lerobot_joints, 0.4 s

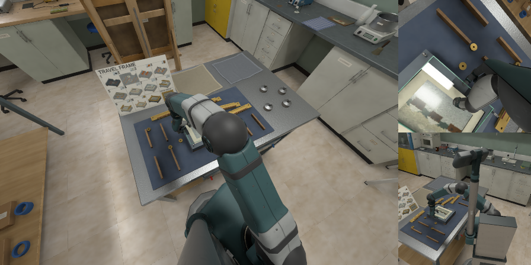R joints -76 50 76 54 -83, 227 549 91, 56 -21 -80, -75 28 -60, 18, tips 15 27 124, 15 76 126, 6 43 71. Torso joints 690. Base. Head 44 61. Camera -13 219 764, 35 34 -87, 69 -72 0
{"j1.pos": -76.3, "j2.pos": 49.9, "j3.pos": 76.2, "j4.pos": 54.1, "j5.pos": -83.4, "grip.pos": 19, "thumb_x.pos": 15.1, "thumb_y.pos": 26.5, "thumb_z.pos": 124.2, "index_x.pos": 15.0, "index_y.pos": 75.5, "index_z.pos": 125.5, "middle_x.pos": 6.3, "middle_y.pos": 43.0, "middle_z.pos": 71.0, "t1.pos": 690.4, "forward.pos": 0.0, "left.pos": 0.0, "turn_left.pos": 0.0, "pan.pos": 43.9, "tilt.pos": 61.0}

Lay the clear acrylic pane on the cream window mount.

{"j1.pos": -76.2, "j2.pos": 50.4, "j3.pos": 76.3, "j4.pos": 53.4, "j5.pos": -83.5, "grip.pos": 19, "thumb_x.pos": 15.2, "thumb_y.pos": 26.3, "thumb_z.pos": 124.2, "index_x.pos": 15.2, "index_y.pos": 73.0, "index_z.pos": 125.7, "middle_x.pos": 6.1, "middle_y.pos": 43.2, "middle_z.pos": 73.8, "t1.pos": 690.4, "forward.pos": 0.0, "left.pos": 0.0, "turn_left.pos": 0.0, "pan.pos": 43.9, "tilt.pos": 61.0}
